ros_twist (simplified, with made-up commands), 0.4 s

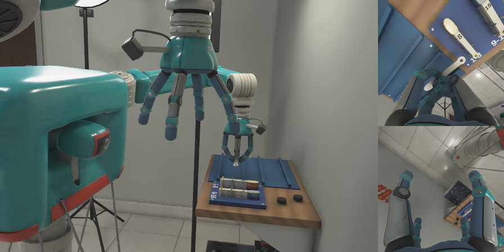R 405 -141 257, 0 0 -100, 0 100 0, 126, tips 0 -73 123, 72 0 123, 0 72 123, -72 0 123. L 424 307 67, 1 0 -100, 10 -99 0, 0, tips 0 -11 107, 10 0 122, 0 16 78, -10 0 122. Base. Camera 546 -604 355, -28 94 -21, 96 29 3

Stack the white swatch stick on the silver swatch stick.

right_twist: {linear: {x: 0.000, y: 0.000, z: 0.000}, angular: {x: 0.00, y: 0.00, z: 0.00}}
right_gripper: {position: 0.126}
right_thumb: {thumb_x: 0.000, thumb_y: 0.000, thumb_z: 0.000}
right_index: {index_x: 0.000, index_y: 0.000, index_z: 0.000}
right_middle: {middle_x: 0.000, middle_y: 0.000, middle_z: 0.000}
right_ring: {ring_x: 0.000, ring_y: 0.000, ring_z: 0.000}
left_twist: {linear: {x: 0.040, y: -0.156, z: 0.000}, angular: {x: 0.01, y: 0.01, z: -1.78}}
left_gripper: {position: 0.000}
left_thumb: {thumb_x: 0.000, thumb_y: 0.000, thumb_z: 0.000}
left_index: {index_x: 0.000, index_y: 0.000, index_z: 0.000}
left_middle: {middle_x: 0.000, middle_y: 0.000, middle_z: 0.000}
left_ring: {ring_x: 0.000, ring_y: 0.000, ring_z: 0.000}
cmd_vel: {linear: {x: 0.000, y: 0.000}, angular: {z: 0.000}}
